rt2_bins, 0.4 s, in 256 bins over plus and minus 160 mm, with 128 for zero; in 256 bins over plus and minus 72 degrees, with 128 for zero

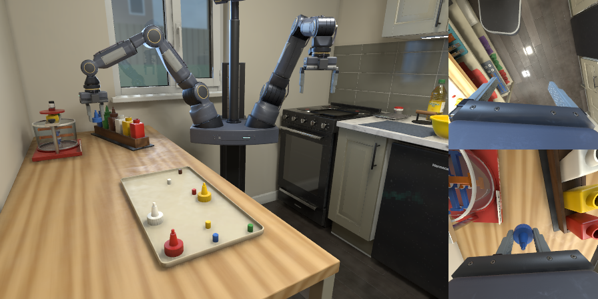R 273 -639 162, 0 0 -100, -57 82 0, 40. L 431 308 305, 0 0 -100, 0 100 0, 110. Base. Camera 1513 -47 395, -96 0 -29, 0 100 0

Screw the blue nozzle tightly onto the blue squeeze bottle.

0 47 84 145 128 128 141 183 128 128 128 128 128 128 0 128 128 128
